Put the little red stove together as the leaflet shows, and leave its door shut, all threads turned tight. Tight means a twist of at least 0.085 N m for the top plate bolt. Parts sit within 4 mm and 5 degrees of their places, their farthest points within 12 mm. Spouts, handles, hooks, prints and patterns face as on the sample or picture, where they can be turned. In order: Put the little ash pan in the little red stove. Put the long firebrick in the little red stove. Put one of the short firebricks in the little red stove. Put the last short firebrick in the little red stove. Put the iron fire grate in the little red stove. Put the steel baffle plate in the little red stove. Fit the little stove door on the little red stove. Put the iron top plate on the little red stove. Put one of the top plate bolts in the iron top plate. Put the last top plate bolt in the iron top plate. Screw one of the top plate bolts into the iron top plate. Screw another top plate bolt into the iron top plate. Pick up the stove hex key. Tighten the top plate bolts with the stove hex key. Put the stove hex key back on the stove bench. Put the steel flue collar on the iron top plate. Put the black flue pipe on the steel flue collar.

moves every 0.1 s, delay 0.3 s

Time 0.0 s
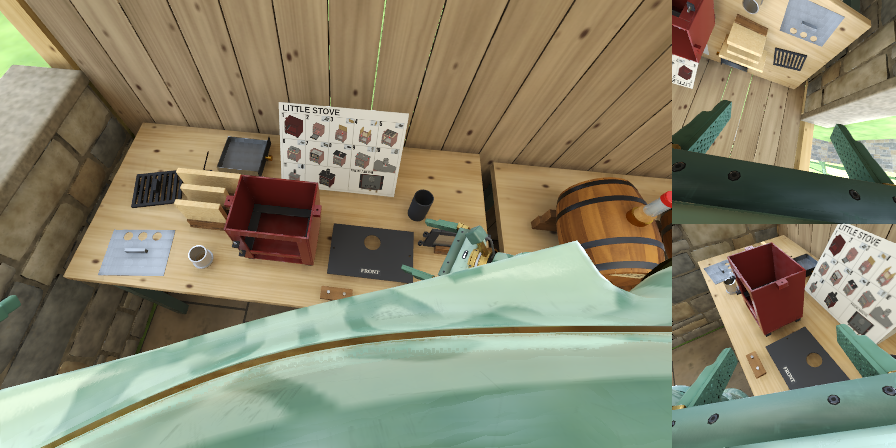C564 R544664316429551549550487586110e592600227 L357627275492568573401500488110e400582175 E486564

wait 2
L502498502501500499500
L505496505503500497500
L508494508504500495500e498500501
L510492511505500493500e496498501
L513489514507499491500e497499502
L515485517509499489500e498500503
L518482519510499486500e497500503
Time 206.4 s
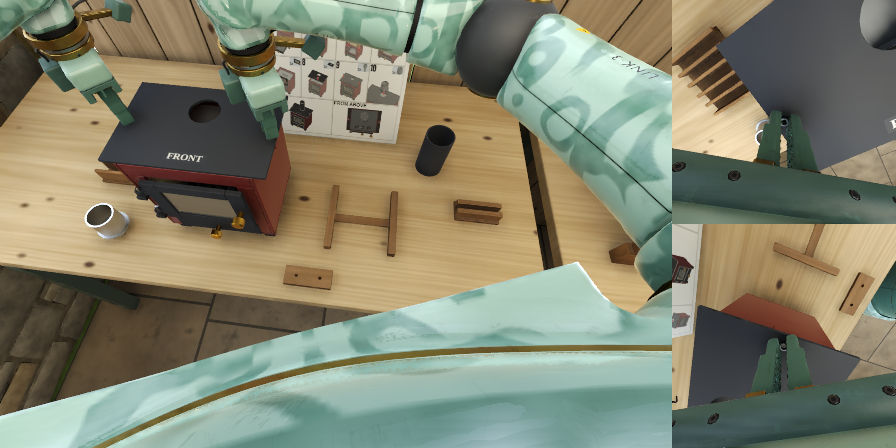C564 R472602342500600500534500406008e542550323 L410602350499600500553501415008e395550279 E486564

R500500500500556499500 L502499500500556499500
R500500500501555500500 L502499500500556499500
R500500500501555500500 L502498500500556500500
R500500500500556500500 L502498500500556500500
R500500500500555500500 L501498500499555500500
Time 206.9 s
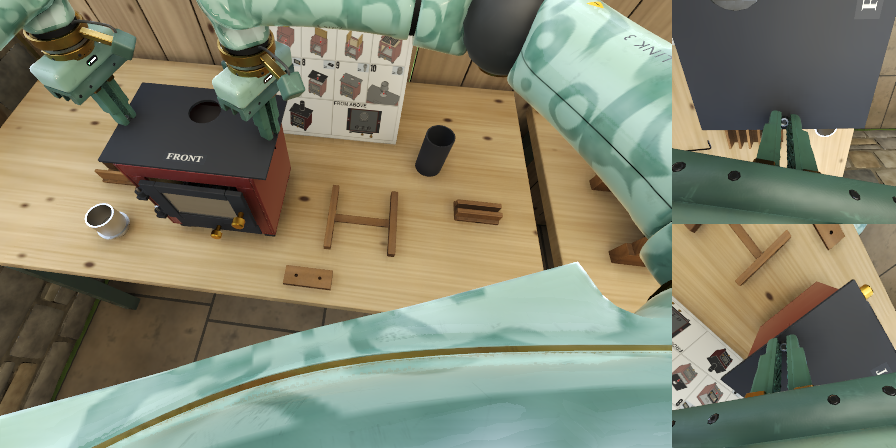C564 R472602342501600499437500422008e542544324 L410602350500600500454500411008e397553279 E486564

R501500500500556500500 L501498500499555500500
R501500499500556499500 L501498500500555500500
R501500499500556499500 L501498500500556499500
R500499499501552499500 L501498499500553499500
R500499499500532500500 L501499499500533500500
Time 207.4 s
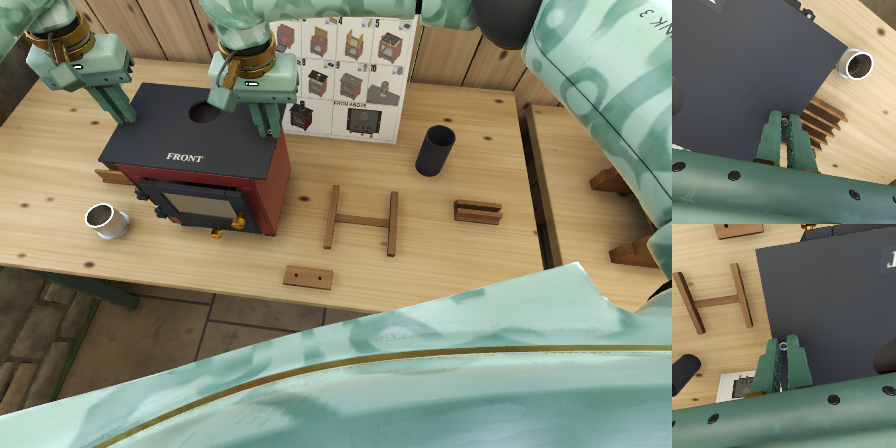C564 R471602342500600500401500513009e542537325 L410602350499600500400499493008e398556280 E486564

R500499499500512500500 L500499499500512500500
R501499500
hold
hold
hold
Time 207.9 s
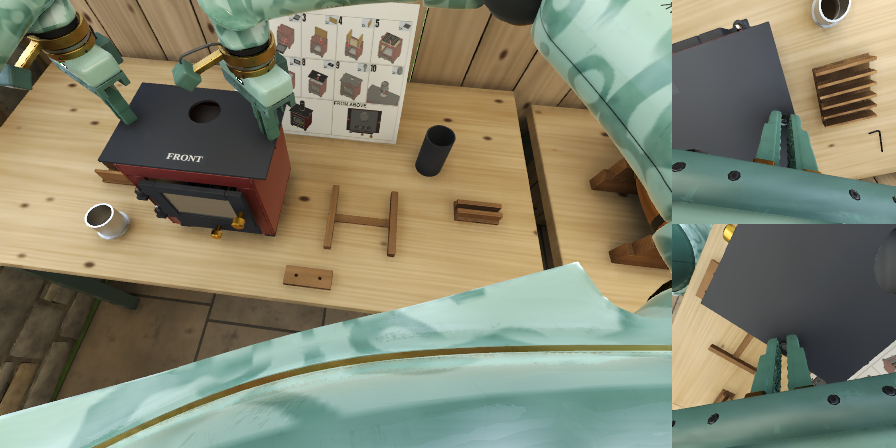C564 R471602342500600500433500574008e541532324 L410602350500600500420500560008e399558280 E486564

R501499500500500500516 L500499499500500500516
hold
hold
hold
R500495499 L500494500
R500486499 L501485500
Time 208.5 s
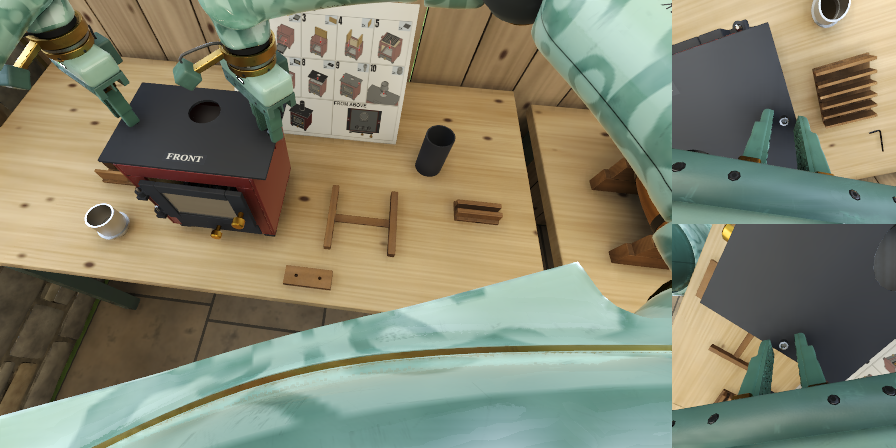C564 R472602342500600500433500575024e541532324 L410602350500600500420500560024e399558279 E486564

R500477499 L501477500
R500472499 L500473499
R500477499 L500477499
R500489499 L500488499
hold
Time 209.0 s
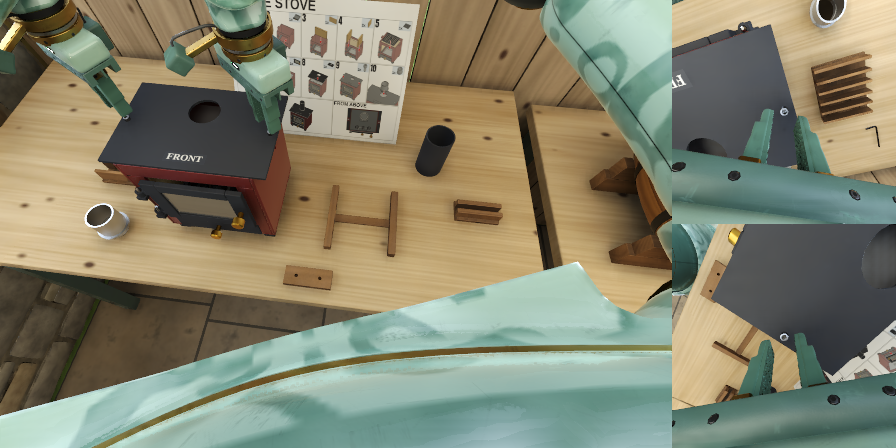C564 R472595342500600500433500575024e541529324 L410595351500600500420500560024e399555280 E486564

R500500500
hold
R508497501500495499500
R523493505498485498500
R536489510497476497500e526503505
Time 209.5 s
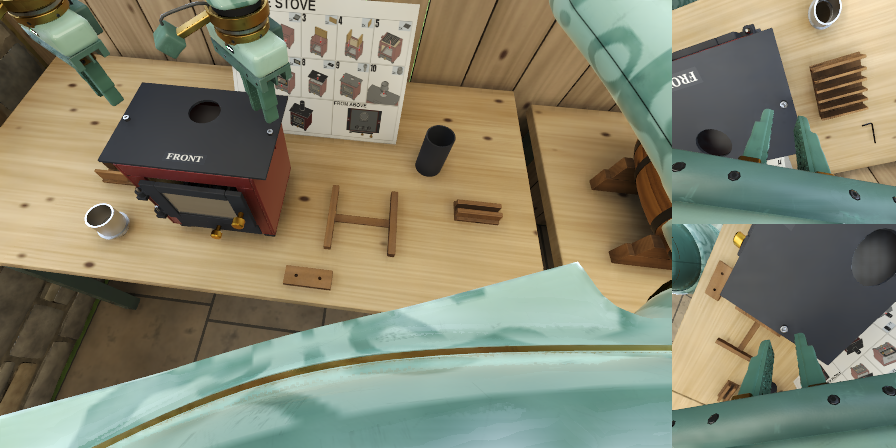C564 R472591342500600500433500575024e542525324 L410591350500600500420500560024e398552281 E486564

R544487512497471496500
R547486513497468495500
R548484514498467494500
R549485514498467493500
R549485514499468493500
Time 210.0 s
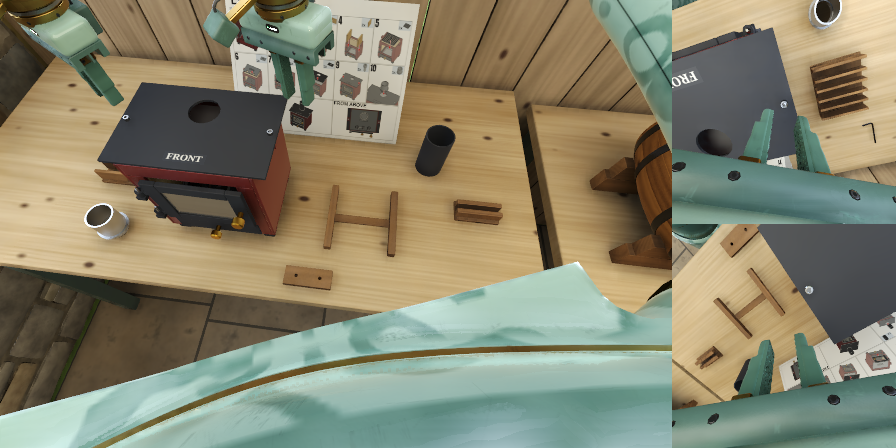C564 R487586346506600497411507545024e552526326 L410591350500600500420500560024e398552281 E486564

R549485515500467493500
R548485515501467493500
R549484516501467493500e536504493
R548484516502468493500e535508492
R548485516503467494500e538509489
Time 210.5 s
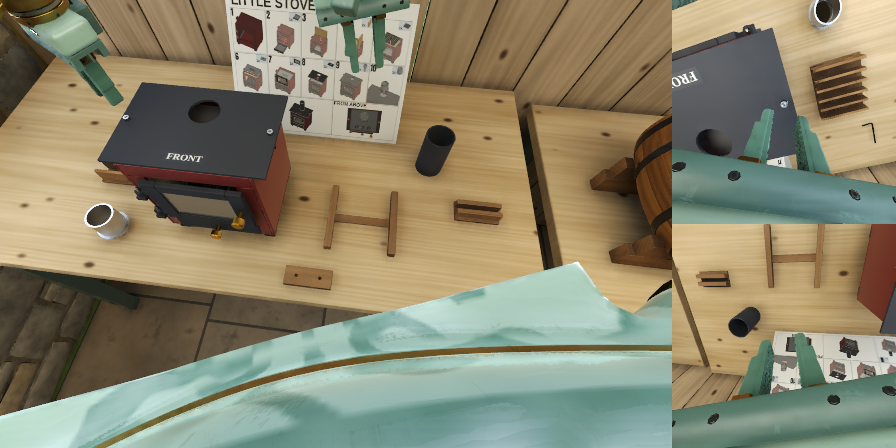C564 R513578355518598503403518486024e569524325 L410591350500600500420500560024e398551281 E486564

R547485516504467494500e539509486
R547485516504468495500e538513484
R545485516505468495500
R544485517505468496500
R545485517505467496500
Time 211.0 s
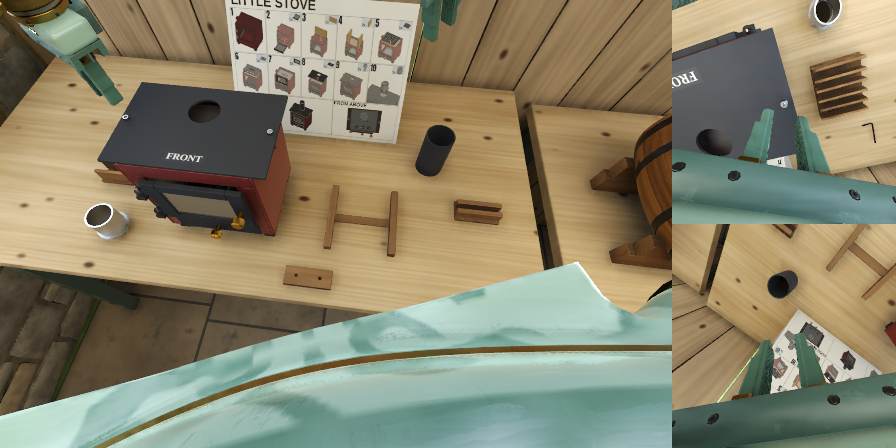C564 R539570364521595521431530434024e589528320 L410591350500600500420500560024e398551281 E486564

R542486515506469497500
R537487513506472498500
R526490509504480499500
R512495504502490499500
hold
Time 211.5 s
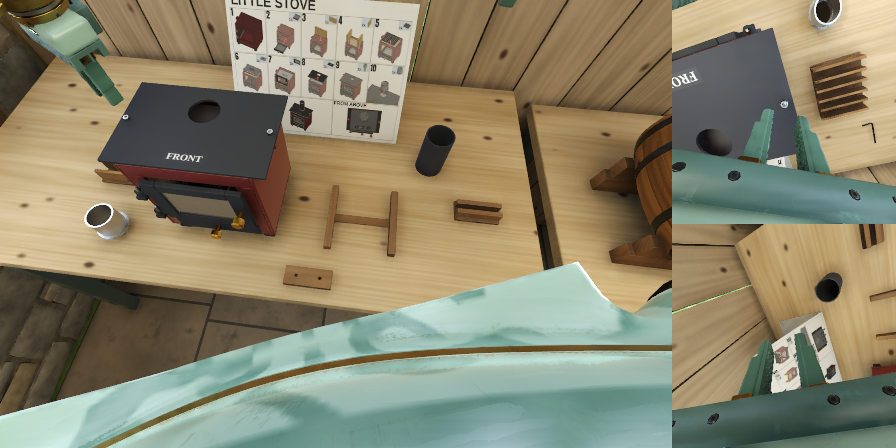C564 R562562372509592539479540411024e609536308 L410591350500600500420500560024e398551281 E486564

hold
hold
hold
hold
hold
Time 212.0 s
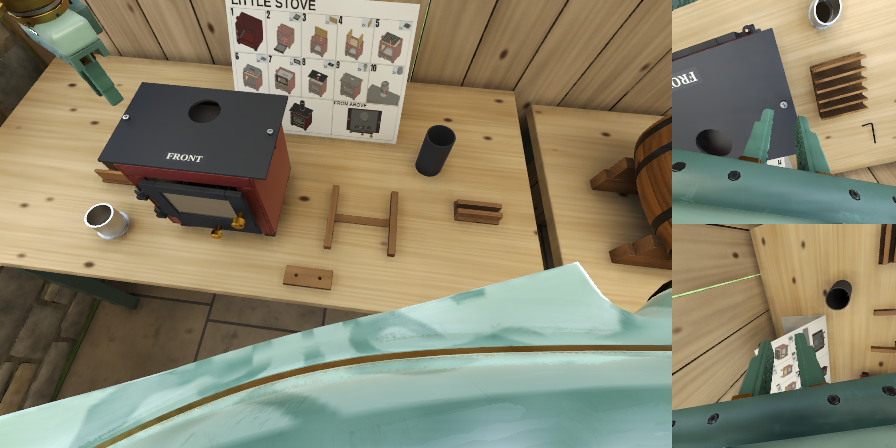C564 R567560374504590543491543410024e614537303 L410591350500600500420500560024e398551281 E486564

R500500499
hold
R500500499
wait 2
B500503497
R500499499 B500508492
B499514487
B499519482
B499525477
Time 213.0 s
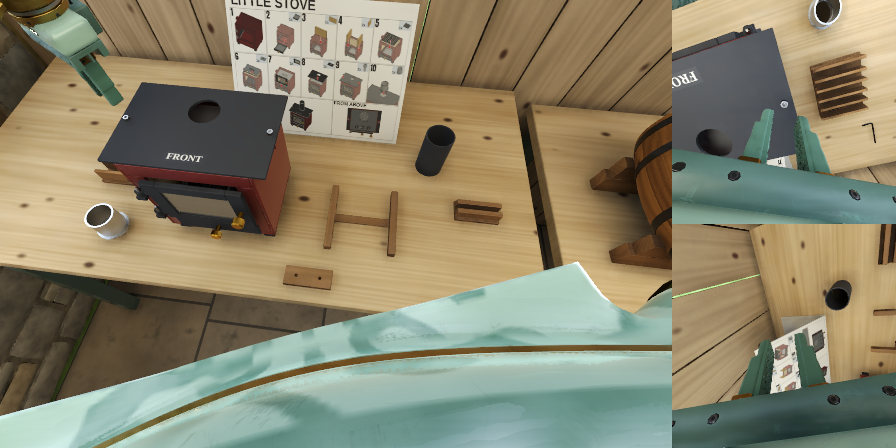C564 R567561374504590542491543410024e613537303 L410591350500600500420500560024e398551281 E486564

B500530472
B500535467
B500540462
B499545458
B499548455
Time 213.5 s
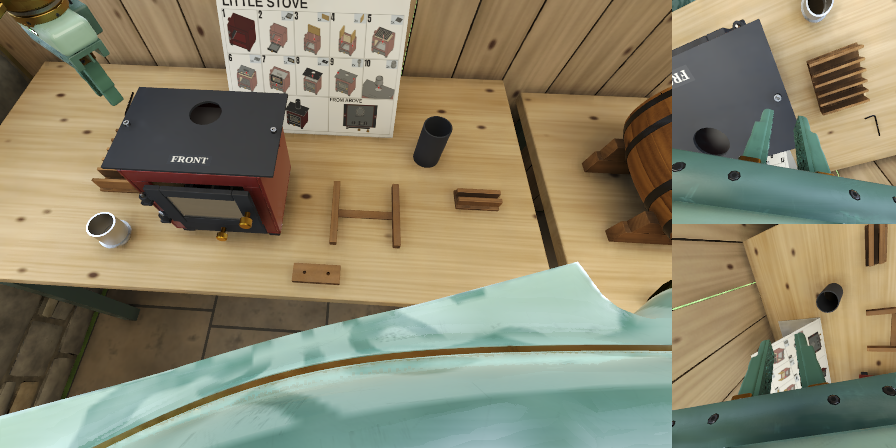C564 R567561374504590543491543410024e613537303 L410591350500600500420500560024e397551281 E486564

B500553451
B500556448
B500559445
B500560444
B501562441
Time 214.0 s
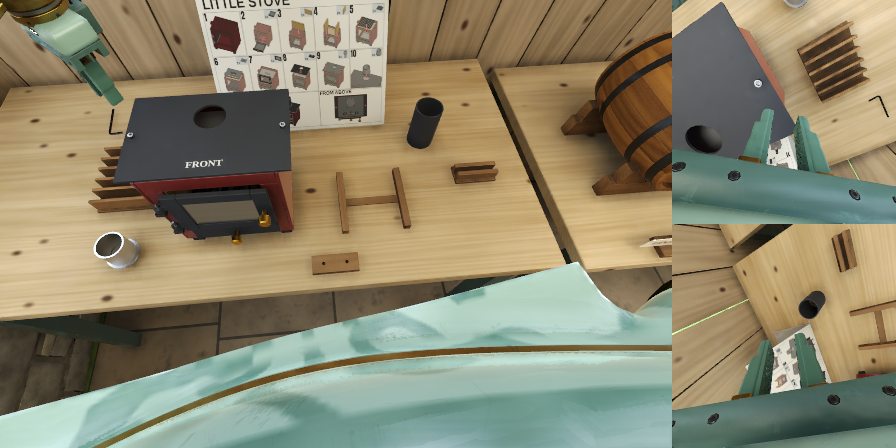C564 R567561374504590543491543410024e613537303 L410590350500600500420500560024e397551281 E486564

B501562441
B501565439
B500565439
B500565439
B500564440
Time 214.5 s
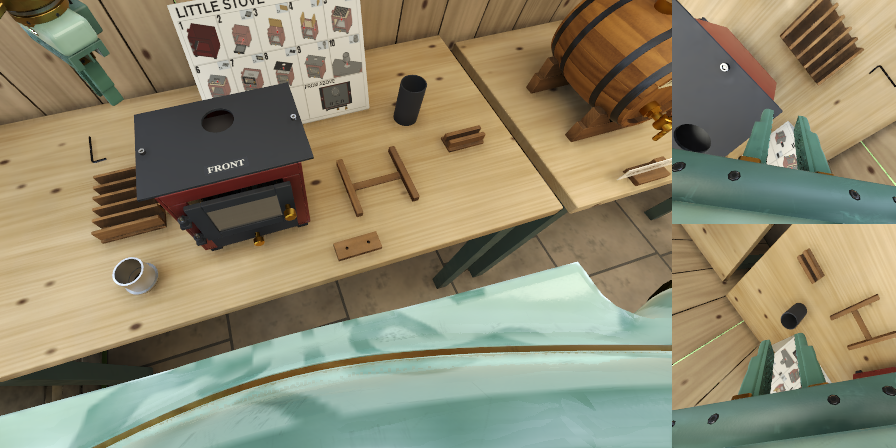C564 R567561374504590543491543410024e613537303 L410591350500600500420500560024e398551281 E486564

B501561443
L500500501 B501559445
B500558446
B500555448
B500551452
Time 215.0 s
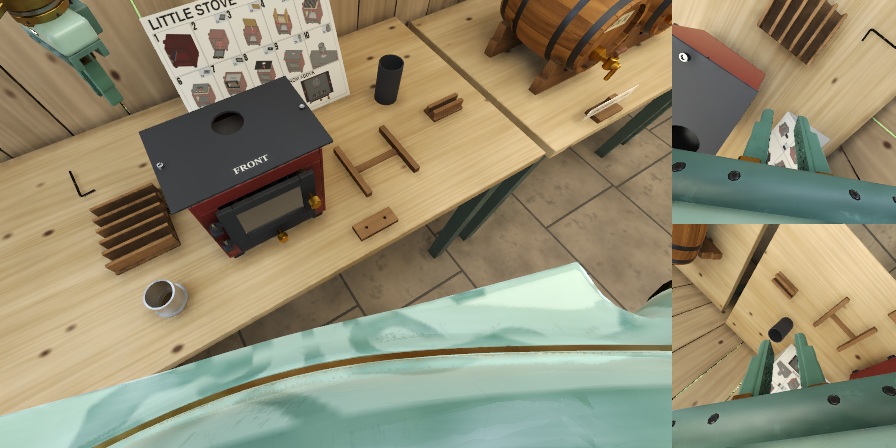C564 R567560374504590543491543410024e614537303 L410591350500600500420500560024e398551281 E486564

B500547456
B499544458
B499539463
B499535467
B500529473
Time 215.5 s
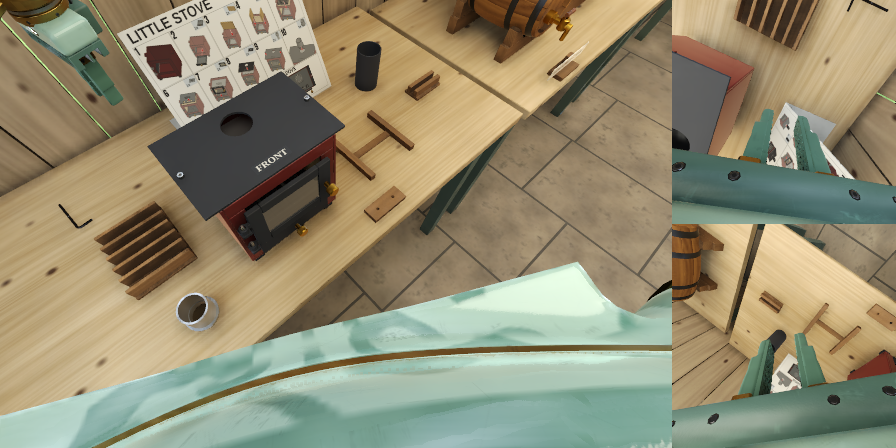C564 R567561374504590543491543410024e614537303 L410591351500600500420500560024e398551281 E486564

B500524478
B500519483
B499512488
B499506493
hold
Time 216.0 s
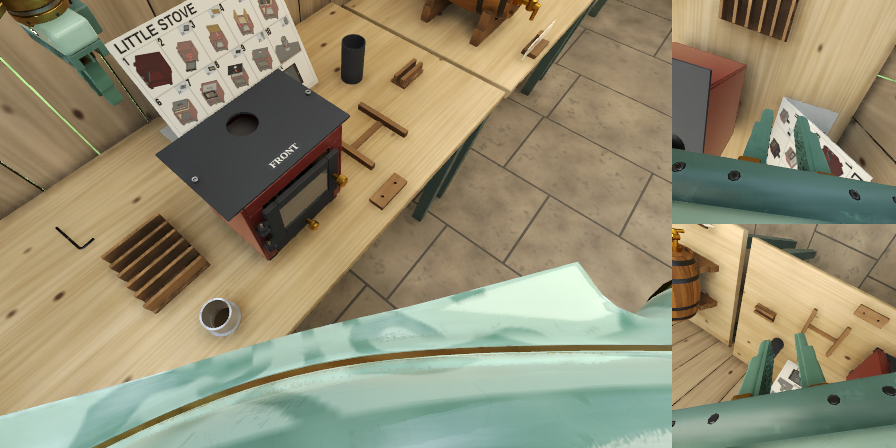C564 R567561374504590543491543410024e614537303 L410591351500600500420500560024e398551281 E486564

hold
hold
hold
hold
hold
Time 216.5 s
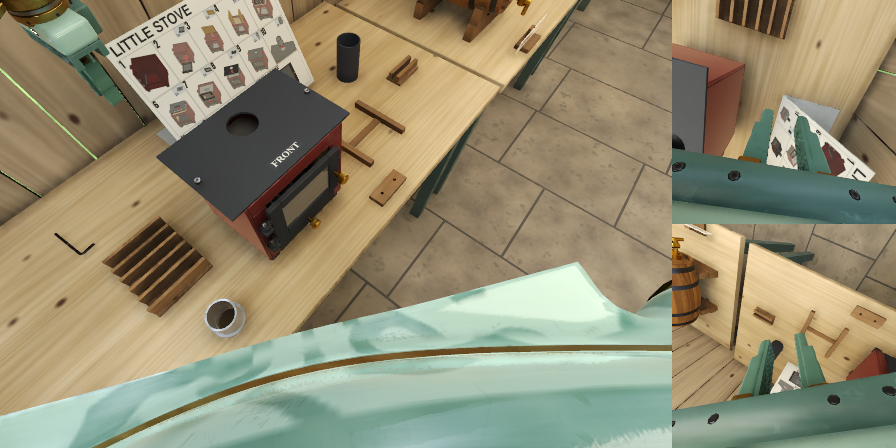C564 R567561374504590543491543410024e613537303 L410591350500600500420500560024e398551281 E486564

hold
hold
R500503500e500503500 L500503499e499504500
R500510500e501509501 L500510500e498510501
R500518500e501516502 L500518500e497518502
R500523500e502520502 L500523500e496523502
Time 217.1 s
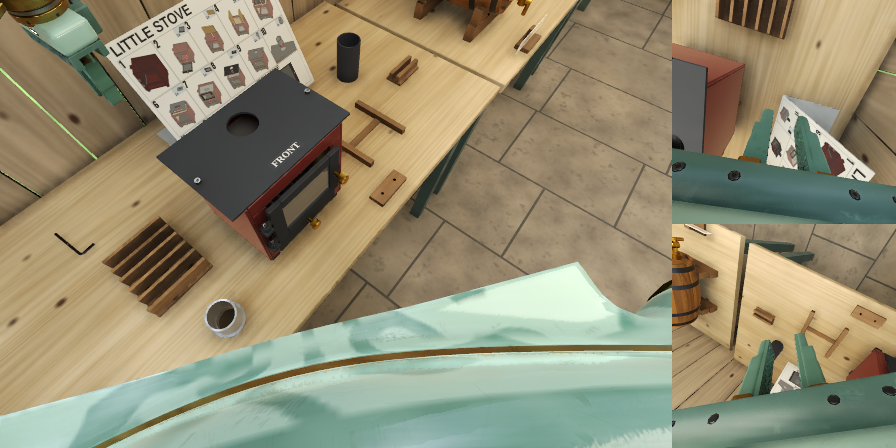C564 R567561374504590542491543410024e614537303 L410591350500600500420500560024e398551281 E486564

R500526500e502522501 L500527500e495525501
R500523500e502521502 L500524500e495523502
R500520500499500500500e501520503 L500520500e495521502
R500519499e501519503 L500519499499500500500e495520502
R500520499e502520502 L500519499e494520502
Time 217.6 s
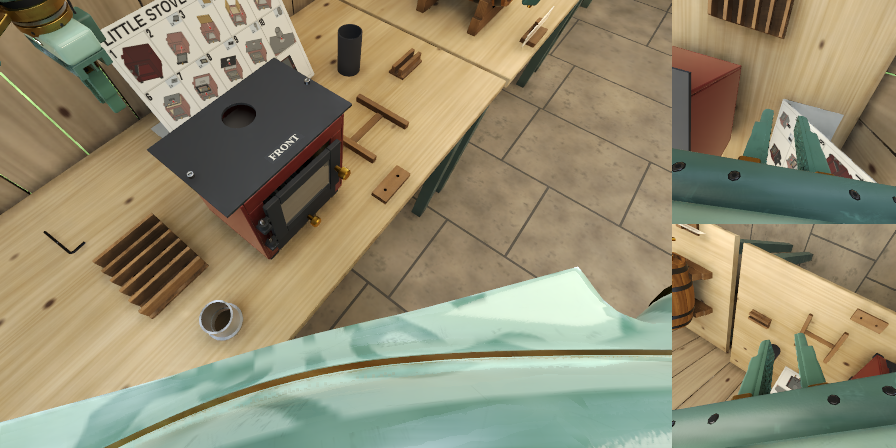C564 R568563372504590542491543410024e615538301 L411593348500600500420500560024e397553279 E486564

R500519499e502520502 L500519500500500500500e493520502
R500519499e502520502 L500520500e492521502
R500520499e502521502 L500521499e492521502
R500520499e502521502 L500519499e492520502
R500517499e502520502 L500516499e492518502
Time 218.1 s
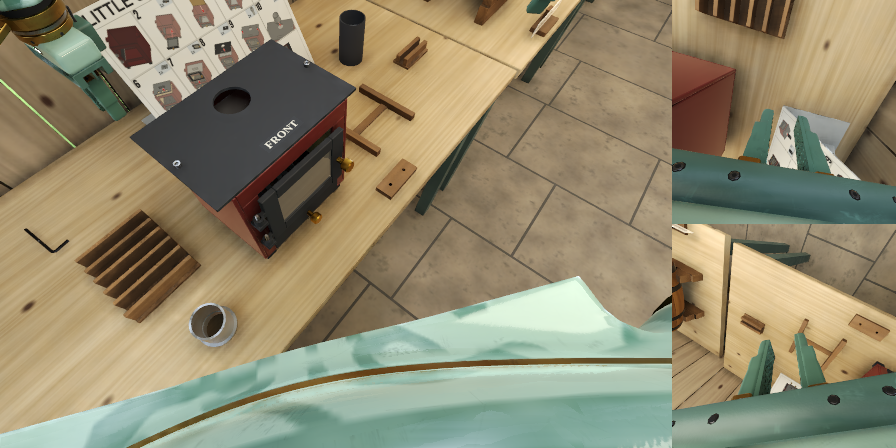C564 R569563368504591542491542410024e617538299 L412593344500600499420500560024e395553276 E486564

R500512499501500500500e502517503 L500511499e491514502
Re501510502 L500505499e493507501
Le497501500
L500498499501500500500
R500500498
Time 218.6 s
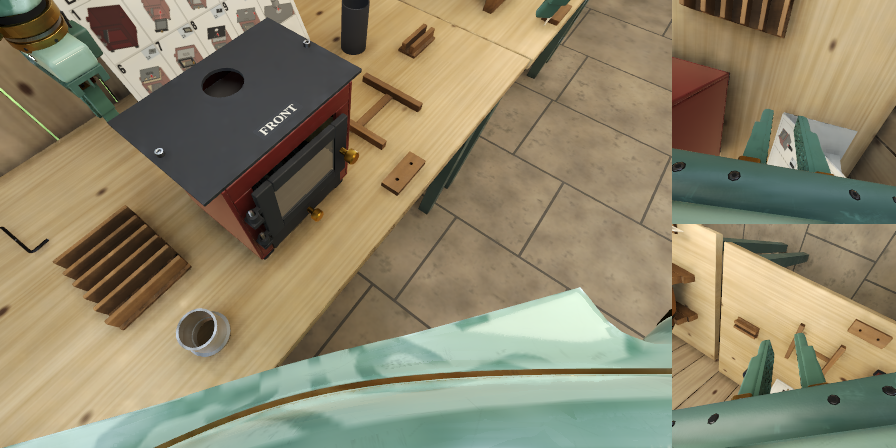C564 R570561363504591542491543410024e619537295 L413591340500600500420500560024e391552272 E486564

hold
hold
L500500500500492500500
L500500499500481500500
L499500499500473500500
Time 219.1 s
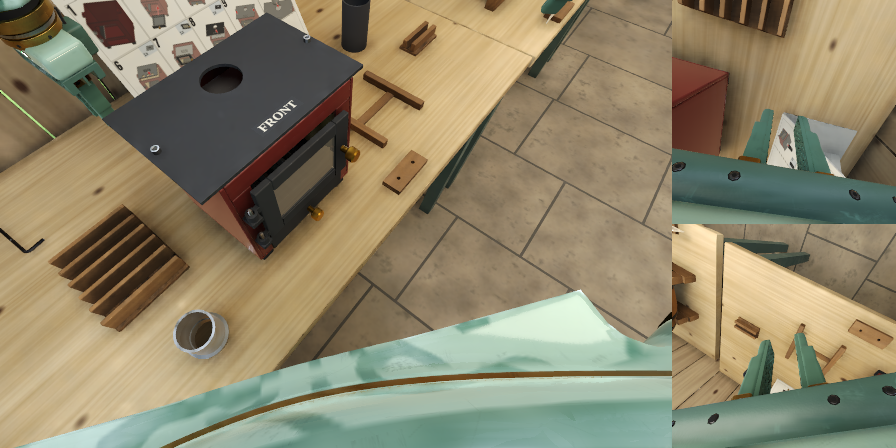C564 R570560363504590543491543410024e620536295 L413590339500600500420500560024e390551272 E486564

L499500499500470500500
L498501498500468500500
L498501498500467500500
L496501497499468500500
L495501497500468500500
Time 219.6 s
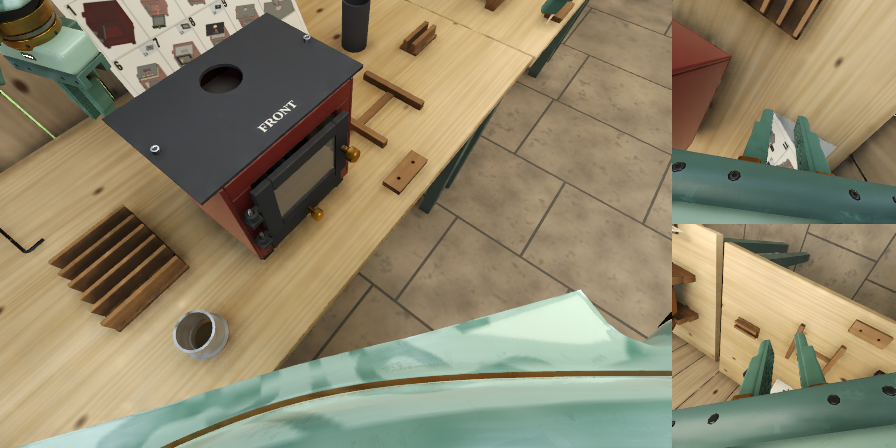C564 R570560363504590542491543410024e620536295 L413590339500600500404500528024e389549272 E486564

L495501497500467500500
L495502497500467500500
L494502497500468500500
L493503496500468500500
L492503495500468500500
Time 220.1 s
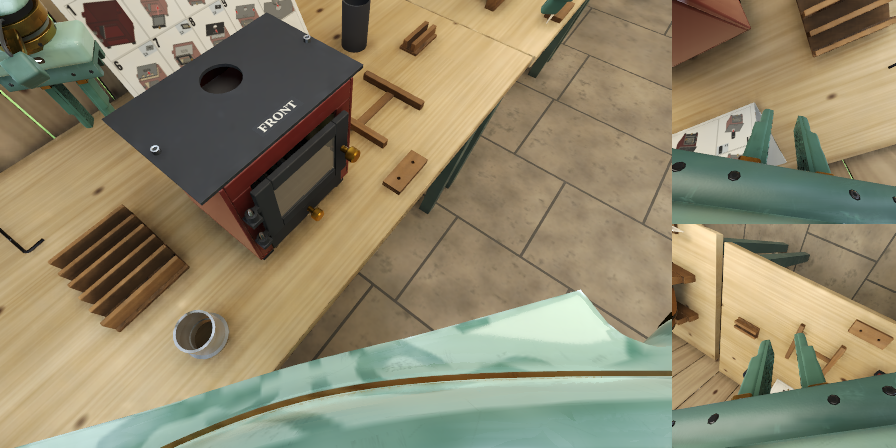C564 R570560363504590542491543410024e620536295 L411591338500600499405500468024e387546270 E486564

L491503495500468500500
L491503495500468500500
L490504495500468500500
L489504494500467500500
L488504493500468500500
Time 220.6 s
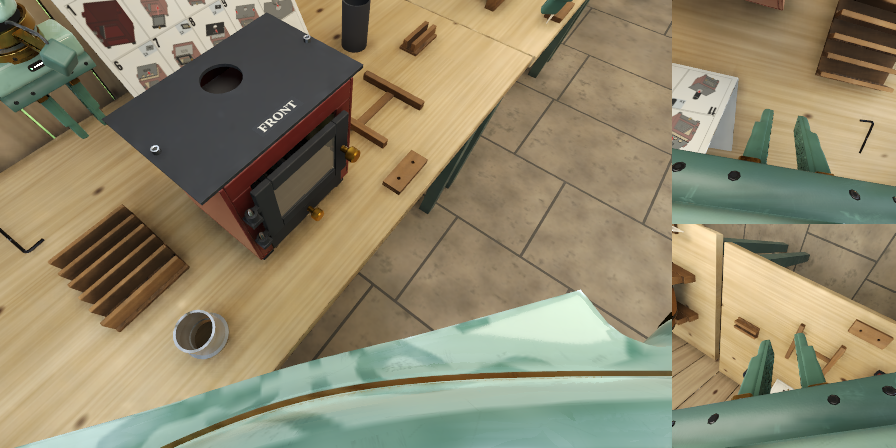C564 R570560363504590542491543410024e620536295 L407593336500600500441500419024e384544267 E486564

L487505493500468500500
L487505493500468500500
L486505492499468500500
L485506492499468500500
L484506492500467500500
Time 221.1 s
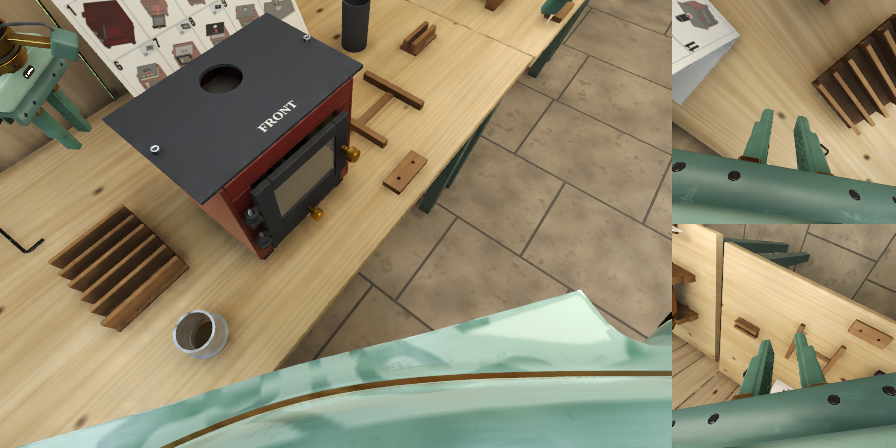C564 R570560363504590542491543410024e620536295 L401595333501600500497500400024e380542263 E486564

L484506491500468500500
L483506490500468500500
L482507490500468501500
L481508490500467501500
L481508490500468500500
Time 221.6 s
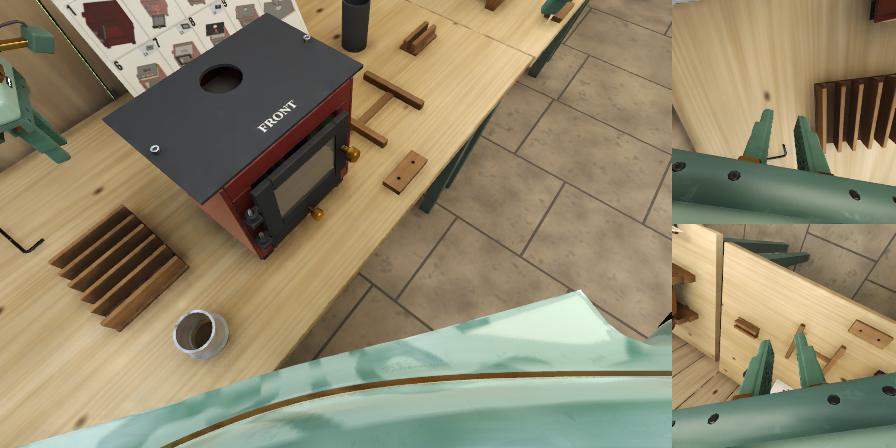C564 R570560363504590542491543410024e620536295 L392599329501600500555499417024e376541258 E486564

L480508489500468500500
L478508489500467500500
L478509488500468500500
L477509487500468500500
L476510487500467500500
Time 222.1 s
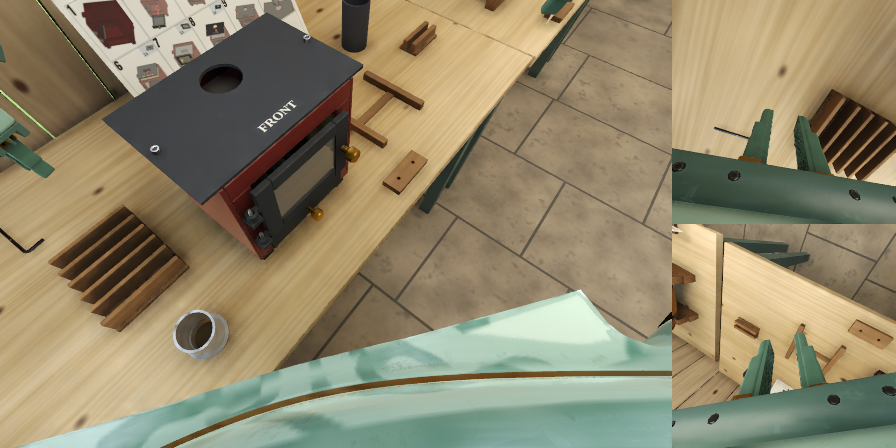C564 R570560363504590542491543410024e620536295 L382603324500600500593500463024e373541252 E486564

L475510487500468500500
L474510487500468500500
L474510486500468500500
L473511485499468500500e497498491
L472511485499468500500
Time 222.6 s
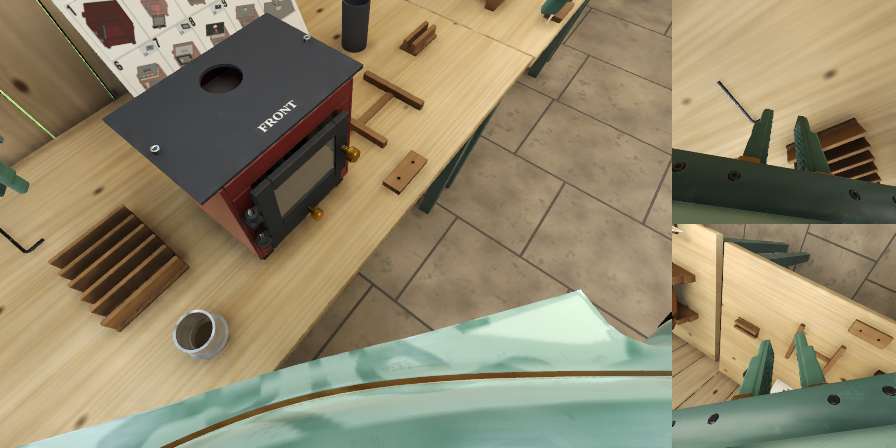C564 R570560363504590542491543410024e620536295 L369608317501600500597499523024e370542245 E486564

L473510486500470501500
L475510487500473501500
L484507491500482500500
L493502496
hold
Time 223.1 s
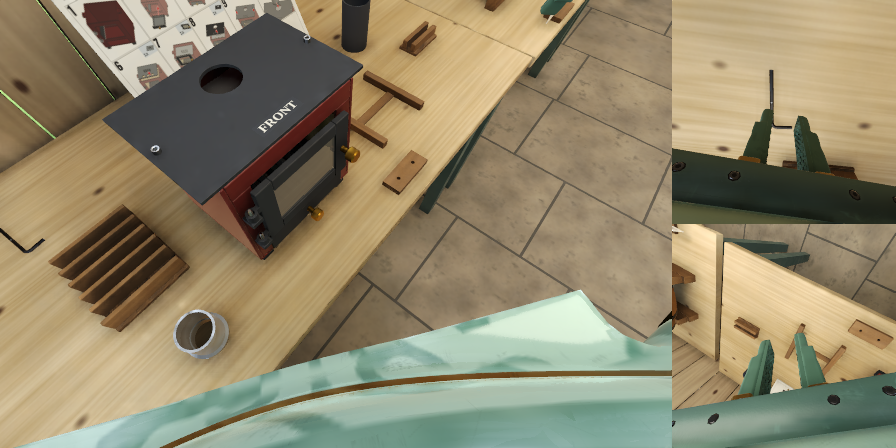C564 R570560363504590542491543410024e620536295 L354615310500600500567500574024e368542241 E486564

hold
hold
hold
L500511501
L500522502501500501500
